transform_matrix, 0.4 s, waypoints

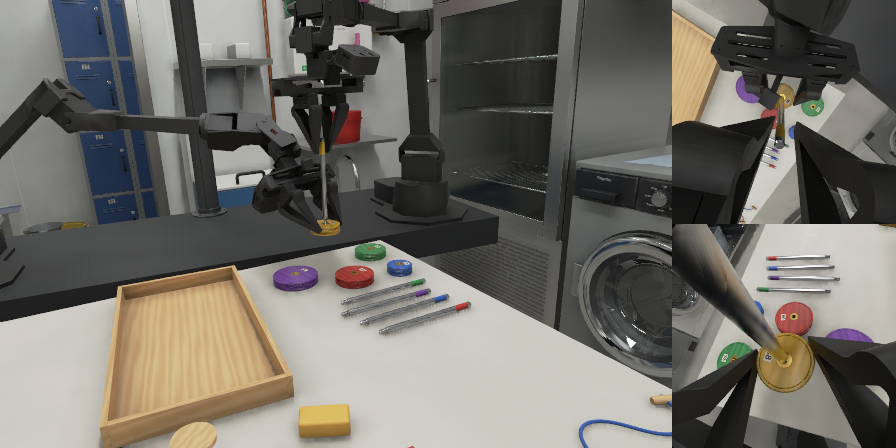R 315 143 74, 63 30 -72, 46 -89 3, 47. L 310 147 200, 2 -1 -100, -33 94 -1, 19. Camera 1004 -85 294, -90 32 -29, 35 94 -5
right matrix: 0.625 0.461 0.630 0.315 0.349 -0.887 0.302 0.143 0.698 0.031 -0.715 0.074; gripper: 0.047
left matrix: -0.945 -0.327 0.023 0.310 -0.327 0.945 -0.006 0.147 -0.020 -0.014 -1.000 0.200; gripper: 0.019

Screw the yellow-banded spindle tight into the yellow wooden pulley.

right matrix: 0.623 0.467 0.627 0.314 0.355 -0.884 0.306 0.143 0.697 0.032 -0.716 0.073; gripper: 0.042
left matrix: -0.331 -0.943 0.029 0.311 -0.944 0.330 -0.015 0.145 0.005 -0.032 -0.999 0.200
